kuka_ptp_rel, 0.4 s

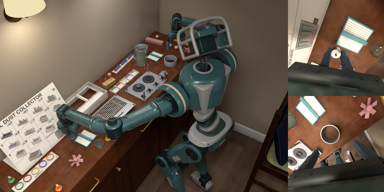R joints 86 56 -73 94 -91 104 -127, 481 -310 155, 0 1 -100, -26 -96 -1, 110. L joints 79 79 -82 64 89 -86 -79, 410 630 55, 1 0 -100, -90 -44 -1, 29. Torso joints 376. Base. Camera -644 1026 1359, 53 -48 -70, -69 -72 -4

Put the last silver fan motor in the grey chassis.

L: PTP_REL {A1 -0.38, A2 1.00, A3 2.24, A4 18.14, A5 -0.88, A6 -2.48, A7 17.10}
L: GRIP(0.3)
